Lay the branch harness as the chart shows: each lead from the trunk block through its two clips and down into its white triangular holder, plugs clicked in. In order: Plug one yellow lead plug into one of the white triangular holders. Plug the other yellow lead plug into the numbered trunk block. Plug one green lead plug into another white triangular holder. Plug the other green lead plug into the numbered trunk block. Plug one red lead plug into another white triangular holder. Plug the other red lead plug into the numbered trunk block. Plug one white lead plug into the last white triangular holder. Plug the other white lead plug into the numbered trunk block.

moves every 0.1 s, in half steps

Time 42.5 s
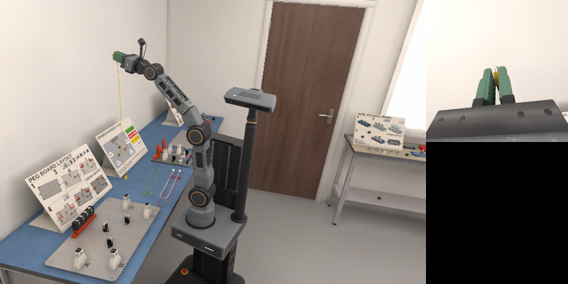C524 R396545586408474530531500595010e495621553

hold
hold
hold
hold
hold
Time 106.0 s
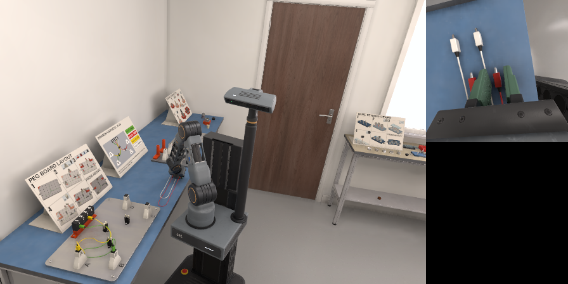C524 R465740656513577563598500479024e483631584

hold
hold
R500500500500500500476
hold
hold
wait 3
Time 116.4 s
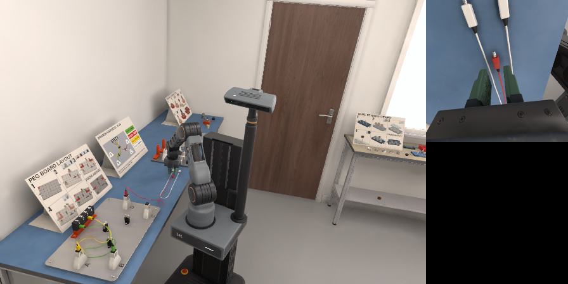C524 R453735654500600503599500484024e483635591

R502538500
R502532500
R500518500
hold
hold
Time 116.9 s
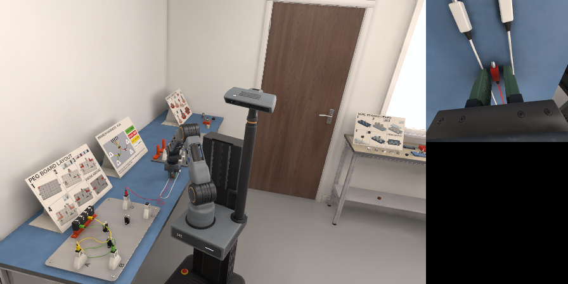C524 R454743654500600503599500485024e482638595

hold
R500500500500500500476
hold
hold
hold
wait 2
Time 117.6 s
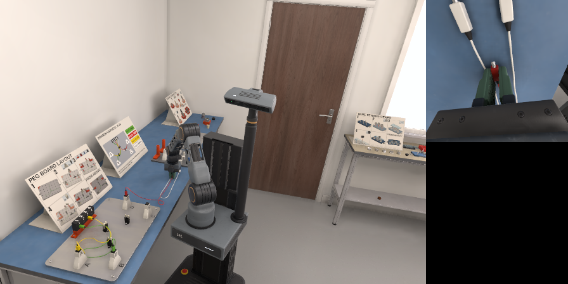C524 R454743654500600503599500485010e482638595

hold
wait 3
R502472500505482505500
R501444498512464507500
R500422492517448510500
R494418483521438509500
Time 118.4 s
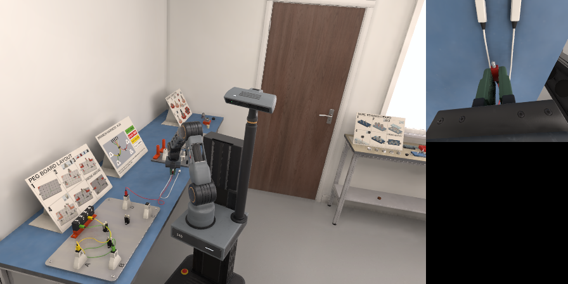C524 R454733653494599510600505508010e486632587

R485420471525434508500
R476430454526432506500
R467442440527432502500
R462452429526432498500
R458458422528432495500
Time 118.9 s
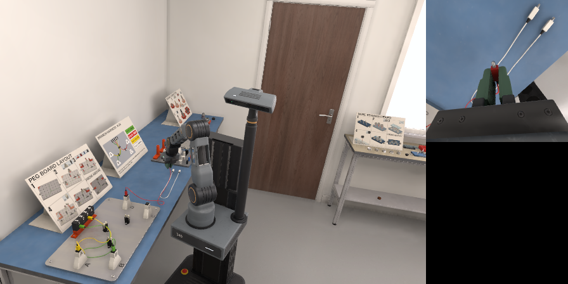C524 R447715640480594526576498565010e494623566

R456460420527432493500
R453466417525432492500
R452472413519432487500
R451480409513430485500
R452486407508430484500
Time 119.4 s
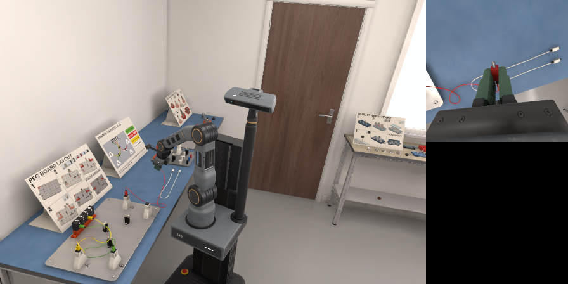C524 R434707618471591530522476595010e502621551

R452494405504430483500
R453500400502430481500
R457504399499430480500
R462506396499428478500
R468508395500430475500
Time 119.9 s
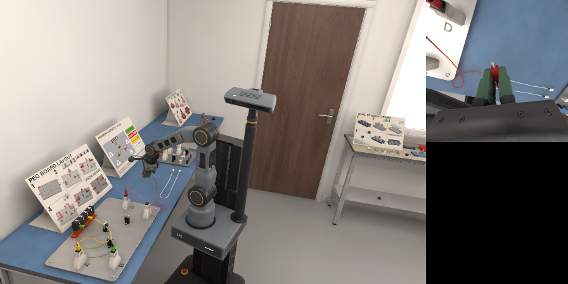C524 R422707591474595514456475586010e503621550

R473510391500430475500
R479510390500432475500
R483512387498432474500
R484516383496436474500
R483522381494442477500
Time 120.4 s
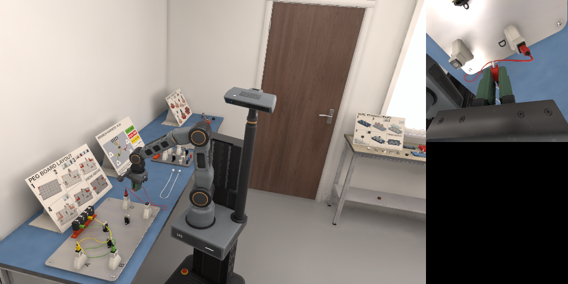C524 R416710562491600503410491543010e495621551

R481528379496456483500
R477536382497472488500
R477542390
R481546406498498499500
R487548439
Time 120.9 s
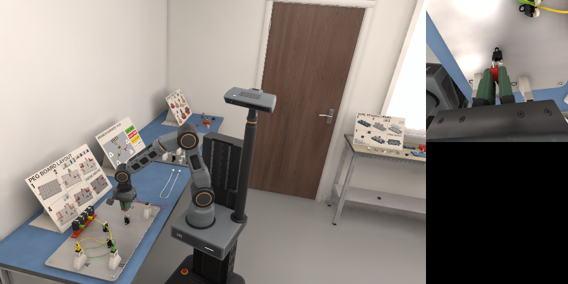C524 R411719532500600501402500520010e481624546

R493544471
R498528492
R500510498
hold
hold
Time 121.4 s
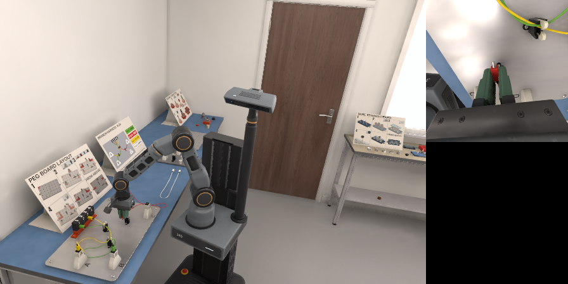C524 R410725529500600500402500521010e477625544

R499512502
R499522502
R500528502
R500526502
R500524500
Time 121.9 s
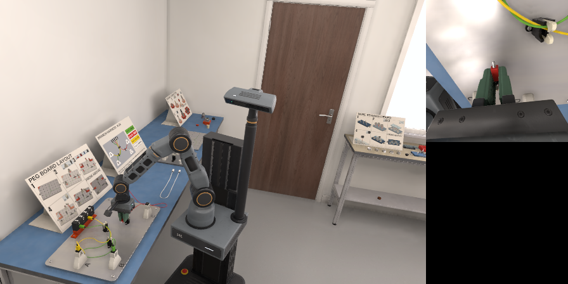C524 R410730529500600500402500521010e474627544

R500522500
R500514500
hold
hold
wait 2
R495492479490500502500
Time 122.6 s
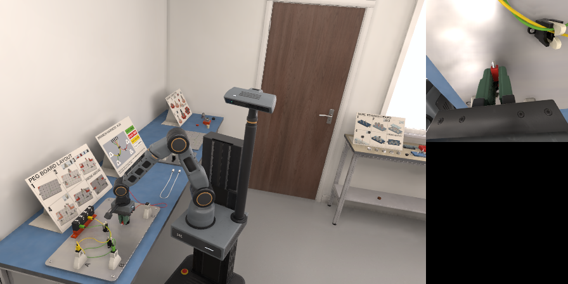C524 R410733529500600500402500521010e472627543

R487486456483504504500
R480482445479512505500
R475482447479524507500
R468482463481544507500
R464482480485560506500
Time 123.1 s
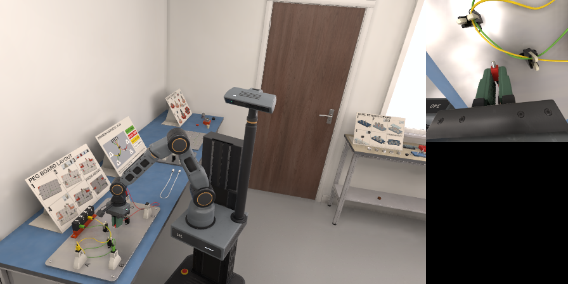C524 R404729517493598484408499539010e472627542

R462484497492568502500
R462486505498570499500
R464490511501570498500
R464494513505570495500
R466496512506570490500
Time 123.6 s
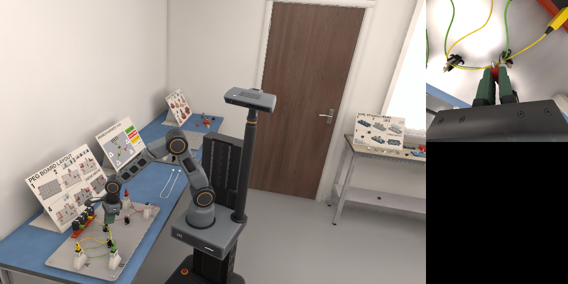C524 R396726518484598488444501583010e470629541

R464498511505570486500
R463498509504570483500
R465500507502566481500
R470500505502554485500
R476500504503542489500
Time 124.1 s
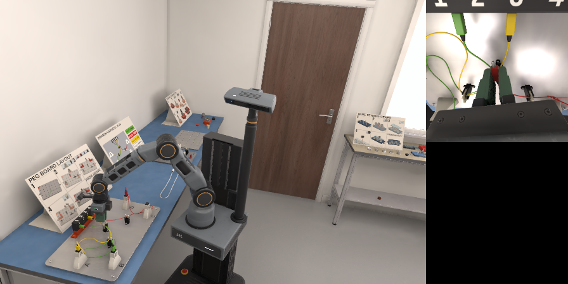C524 R385725521496600498507502600010e460635539

R484500502502528491500
R490500502501516496500
R496500501
R500500500500502500500
hold
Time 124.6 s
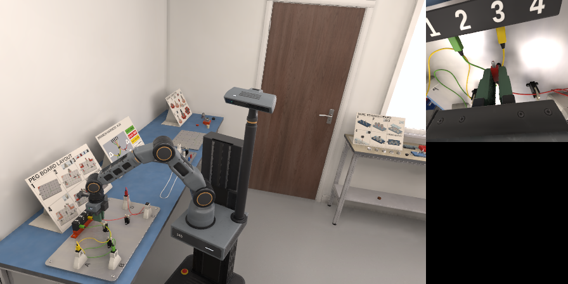C524 R383725521500600500521500598010e457637539

hold
R500510498
R501520498
R501526498
R502524500
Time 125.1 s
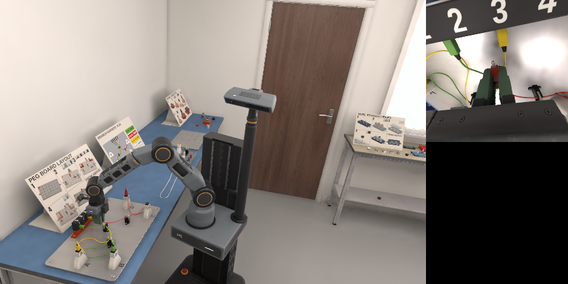C524 R383730521500600500521500598010e455638539

R500524500
R500520502
R500514502
hold
hold
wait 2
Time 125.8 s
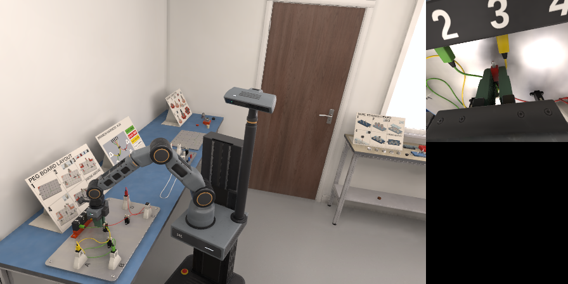C524 R383733521500600500521500598010e454639538

R489488499501500504500
R478476495502500508500
R469480489
R466490486
R469500489
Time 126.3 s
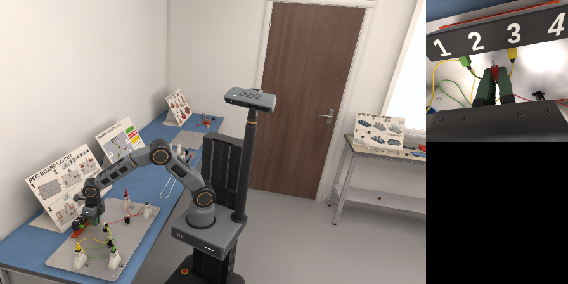C524 R378730519496600501521500598010e452641537

R475502498
R478502503
R479502505
R481500505
R483500504
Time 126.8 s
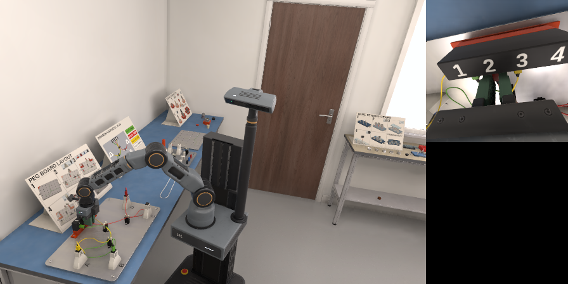C524 R372730520497600501521500598010e448645537

R478498503
R474498504
hold
R484498502
hold
hold
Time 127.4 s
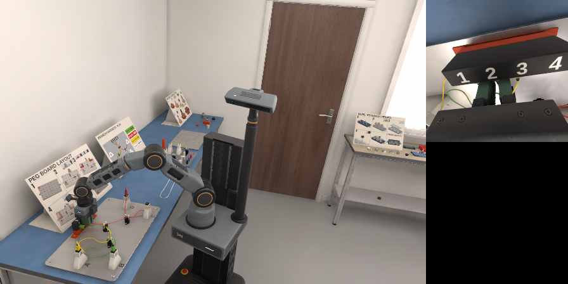C524 R370730520498600501521500598010e446647537

R494498499
R500498498
R501498498
hold
hold
R501498498500500500514
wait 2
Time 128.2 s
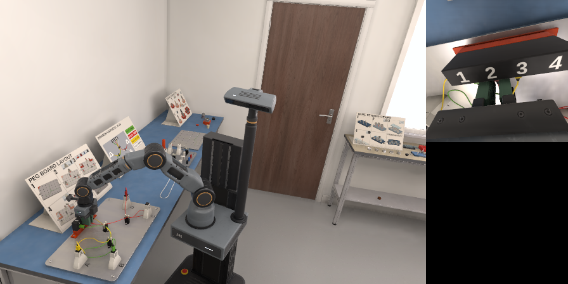C524 R370730520497600501521500598010e447646537

hold
hold
hold
hold
hold
R500500502
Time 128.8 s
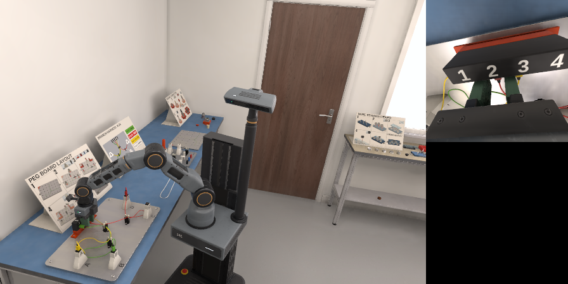C524 R370730520496600501521500598024e447646537

hold
hold
hold
R494468501
R490436502500500502500
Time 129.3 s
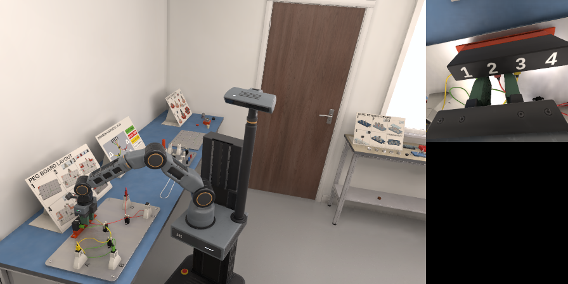C524 R370726520497600501521500598024e448645537

R493416512499502506500
R498412527499506513500
R520420557495516528500
R541430585492524543500
R556438604489528548500
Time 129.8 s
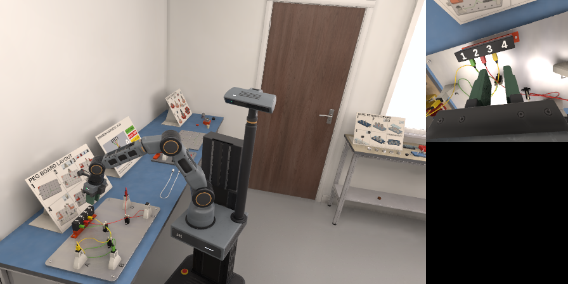C524 R375705534472596499532511594024e464631544

R559448607490528544500
R560460609492528533500
R562470610495528522500
R563480612497528511500
R562486610499530504500
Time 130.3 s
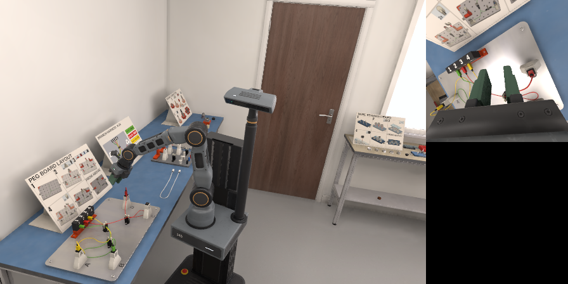C524 R392697563450587503551526582024e492621551

R565492612502530500500
R565498612503530495500
R565500612502530493500
R565502614502532493500
R567502615504532493500
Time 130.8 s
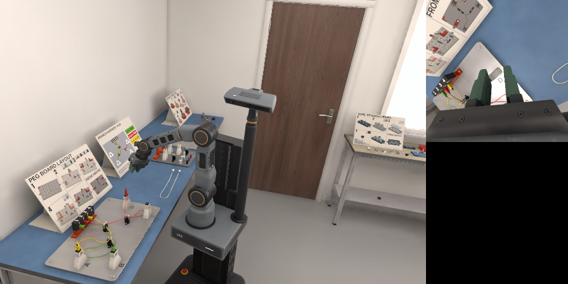C524 R410696593456588518572523565024e502621551

R567502613507532494500
R565500612507532494500
R565500612507532496500
R565502614507530496500
R567504613508530498500
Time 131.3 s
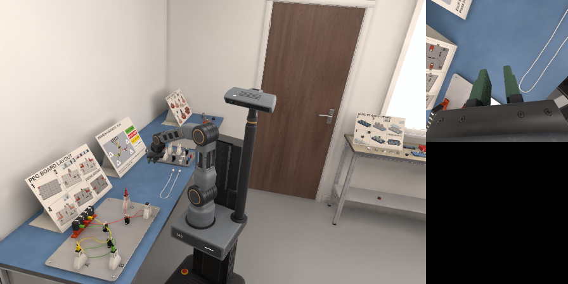C524 R428696622465587534588518544024e502621551

R568508611508532498500
R570512608510534498500
R575524603512536497500
R579540594511536495500
R578562574513536493500
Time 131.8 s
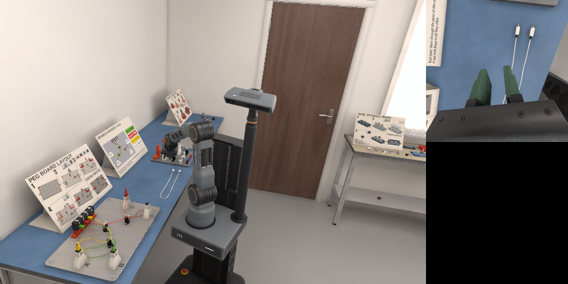C524 R448703648480584550598514516024e498621559

R573578554514536488500
R558584543513534486500
R543584543513532486500
R530576546513528486500
R520564547511524487500
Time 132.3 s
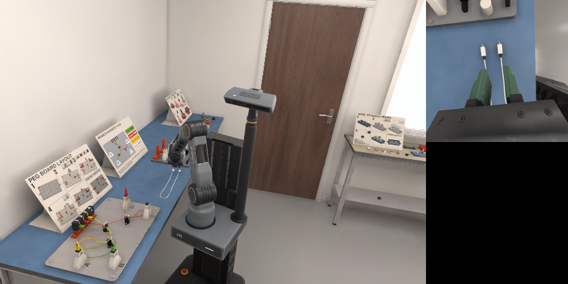C524 R460723660504579561599503489024e490625574

R510546539508516492500
R503524522505508495500
hold
hold
hold
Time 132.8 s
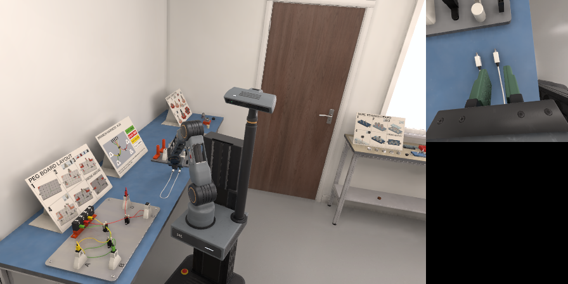C524 R461728664510577563599500484024e486629581

R501516529502502500500
R505532552504502499500
R506542556504502499500
R504538540
R504536524
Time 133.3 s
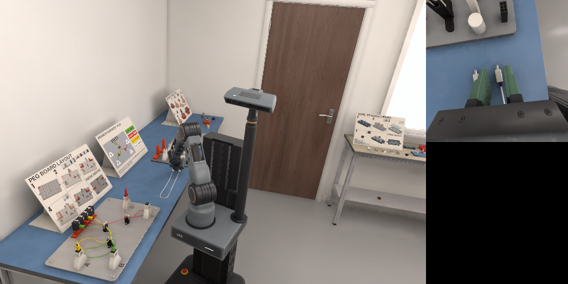C524 R463736675512575565598500482024e482635591

R501534514
R501520506
hold
hold
hold
R500500500500502500476
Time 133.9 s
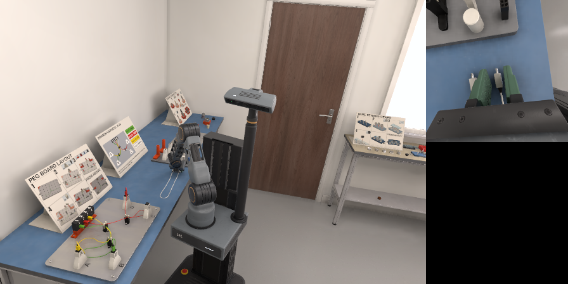C524 R463740676512575565598500482024e481638594

hold
R500500500500500500500
hold
hold
hold
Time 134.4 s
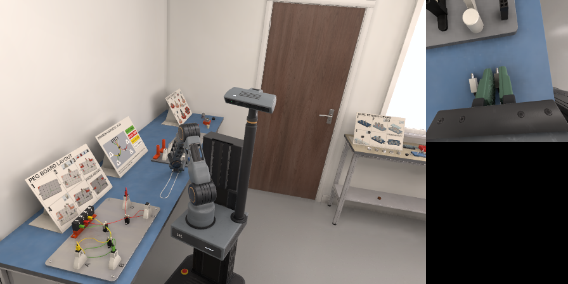C524 R463740676512575565598500482010e481638594

R500494498
R500468498
R500434498
R494404485497498505500
R490388467493496512500
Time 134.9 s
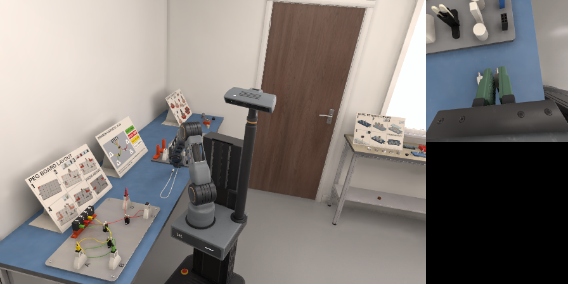C524 R463730675512575565598500482010e485632587

R485390446488494519500
R478400429483492525500
R474408418481490525500
R472414412479490522500
R470428402473492517500
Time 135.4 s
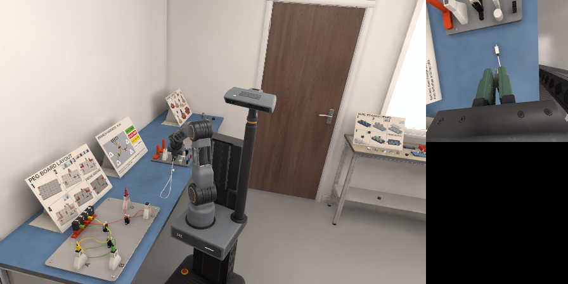C524 R457701656491584554598518488010e497622562

R467442393467496510500
R467460384461498501500
R467474381457498492500
R466490379453498485500
R469504376452500481500
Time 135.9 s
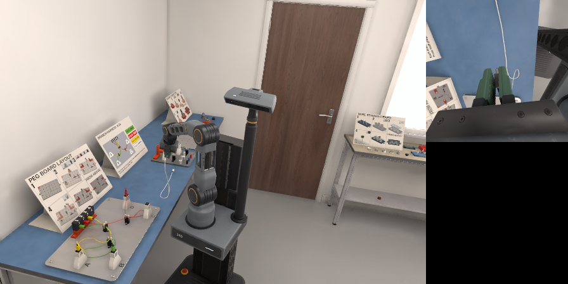C524 R448691626490597522598513485010e503621550

R473512375450500481500
R479518373447500486500
R485524372444500491500
R493530372444502497500
R502536374443504504500
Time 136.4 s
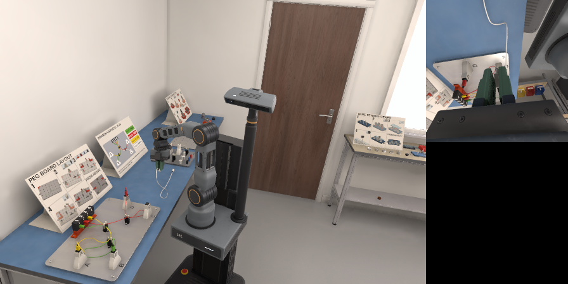C524 R443696592499597476599496483010e503621551

R506540375441504510500
R502548384437506513500
R494554401438508515500
R480554437448506513500
R474548471461506510500
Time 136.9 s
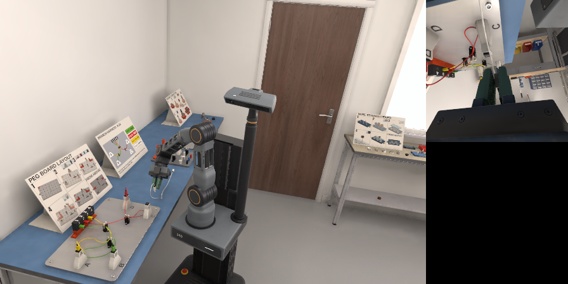C524 R442707566488574434598499481010e497621555

R482530492477504506500
hold
hold
hold
R500502500
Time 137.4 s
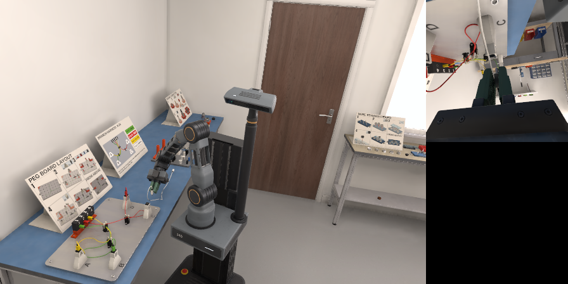C524 R439712564484564425598500479010e492622561

hold
hold
R473502500
R448506498
R433508494
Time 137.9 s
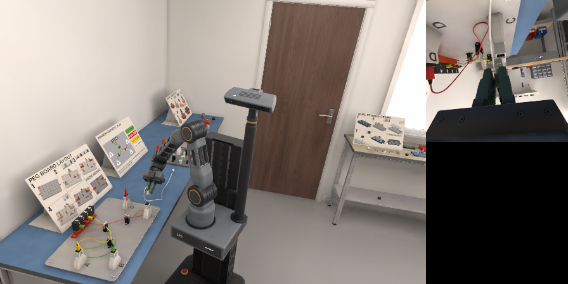C524 R432714564484564425598500479010e488623563

R435508487
R455506468
R480504451
R514502457
R540502478
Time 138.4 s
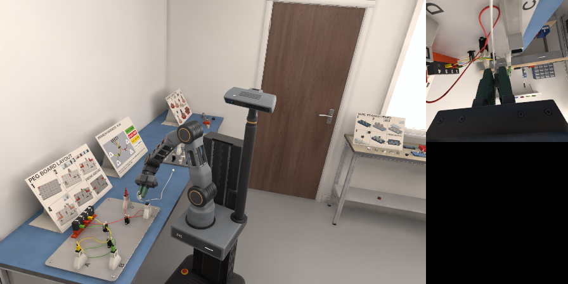C524 R426715556484564425598500479010e485624562

R549504496
R546508503
R528514505
R513518503
R502520500
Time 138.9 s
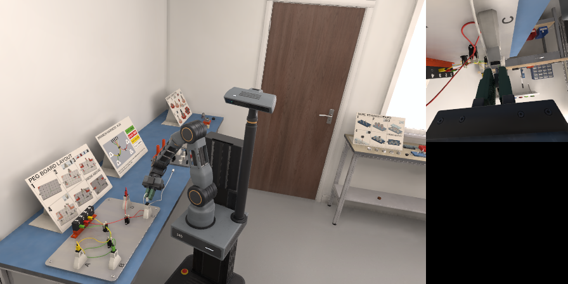C524 R434718556484564425598500479010e488623561

R500520498
R500520498
R500520498
R500518498
hold
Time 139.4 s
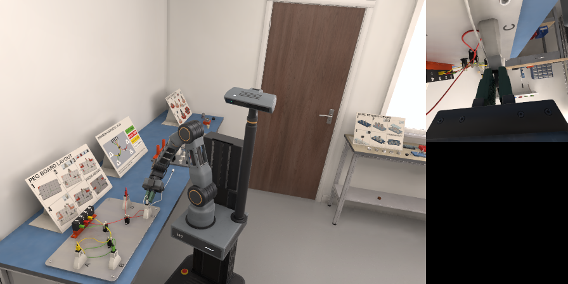C524 R434721556483563424598500479010e485624563

hold
R500512498
R500514498
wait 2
R500506500
R500500500
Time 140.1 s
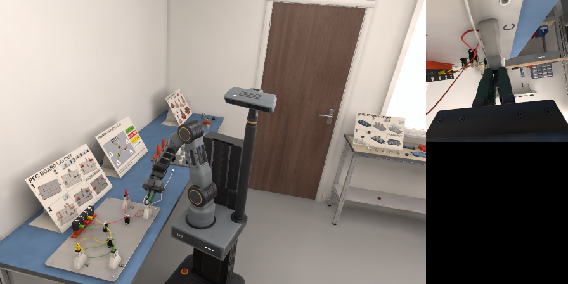C524 R434721556483563424598500479010e485624563

hold
R500498502
hold
hold
R500500502500500500514
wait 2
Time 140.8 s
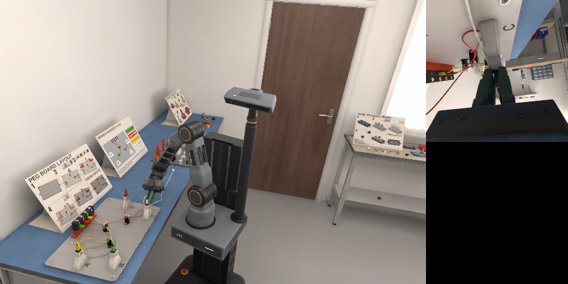C524 R434721556484564425598500479010e486624563

hold
hold
hold
hold
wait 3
R503472512
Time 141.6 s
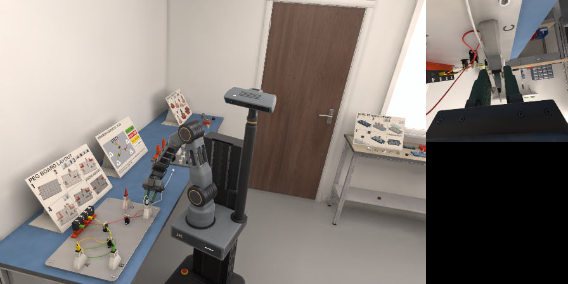C524 R434721556484564425598500479024e486624563

R504444526502500500500
R506432542510500498500
R506436556521500495500
R504452575543500491500
R502468590561500489500
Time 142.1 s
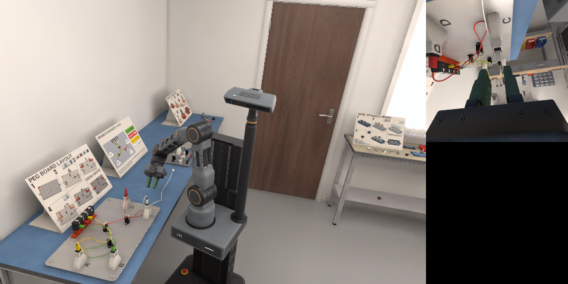C524 R435707566485573433598500479024e497621555

R500478601571502489500
R502482609573504488500
R506482618572504493500
R508484624568502500500
R513490627561502506500
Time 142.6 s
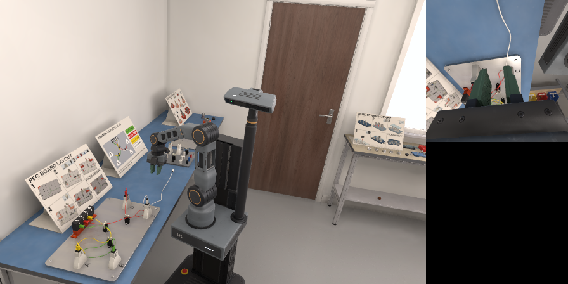C524 R437701595492599489597505477024e503621551

R515494628556500511500
R519496629548500513500
R521500629541498515500
R521506627534498512500
R521514627525498508500
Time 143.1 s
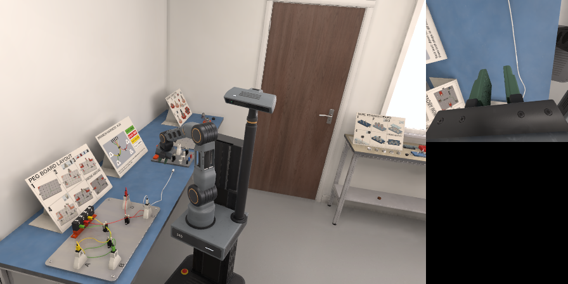C524 R443700631481592533595525484024e500621554

R520524625513498501500
R522534624500498492500
R521546618486500483500
R520558608474500478500
R519576592465498476500
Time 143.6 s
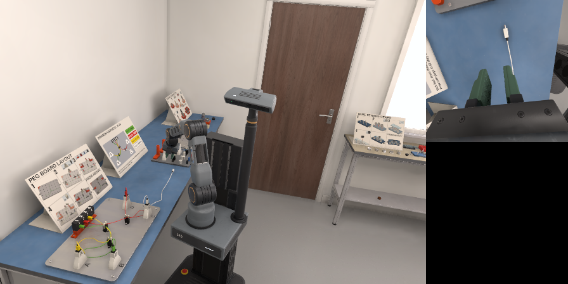C524 R449709662489596528598515484024e489628579

R516590572463498474500
R513588544468498479500
R509570518476498485500
R505538503
R498514500498500499500
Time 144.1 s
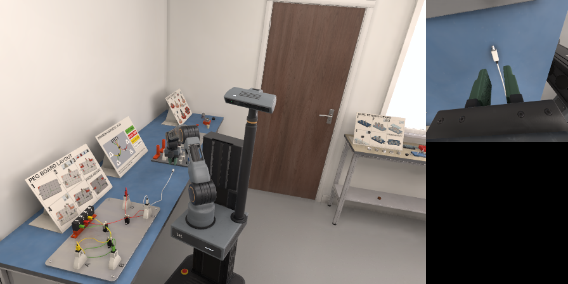C524 R452727673504600503599496484024e481644601

hold
hold
R502528500500496500500
R504552499500494500500
R504558501500494500500
